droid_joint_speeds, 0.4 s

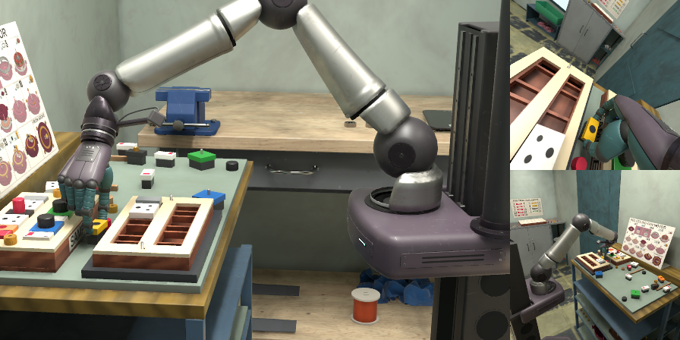R joints 24 43 27 77 22 54 -86, 622 46 53, 0 0 -100, 36 93 0, 24, tips 15 20 124, 16 74 125, 6 44 69, -10 41 61, -21 40 55. Torso joints 623. Base. Camera 509 1387 547, -12 -95 -29, -99 12 0

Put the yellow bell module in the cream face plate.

[0.08, -0.51, -0.06, 0.32, 0.14, -0.13, 0.44, 0.91, -0.002, -0.001, 0.002, 0.000, 0.000, 0.000, 0.000, 0.000, -0.011, 0.000, 0.001, -0.006, -0.002, 0.002, -0.006, 0.000, 0.000, 0.000, 0.000]
